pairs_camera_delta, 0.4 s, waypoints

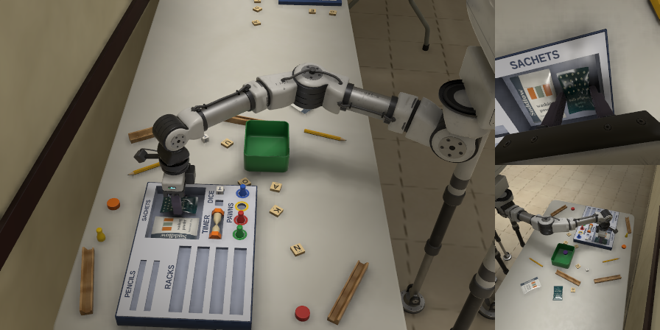R -169 90 1404, 0 72 69, 5 -69 72, 46. Base. Camera 1056, 1 -73 -69

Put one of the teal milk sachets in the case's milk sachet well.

position x=+0 y=+4 z=+4 grip=-1 | base forward=+0 left=+0 turn_left=+0.0
